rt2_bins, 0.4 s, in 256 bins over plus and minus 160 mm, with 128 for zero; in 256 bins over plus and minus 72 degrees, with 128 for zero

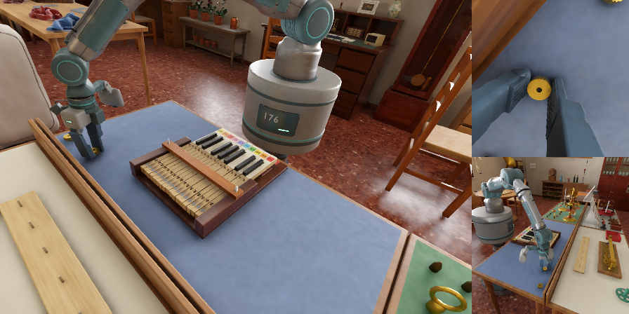R 518 -470 733, 0 0 -100, -98 -20 0, 27. Base. Camera 920 119 1196, -76 -25 -60, -39 92 10

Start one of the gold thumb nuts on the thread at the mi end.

0 124 138 162 128 128 132 255 128 128 128
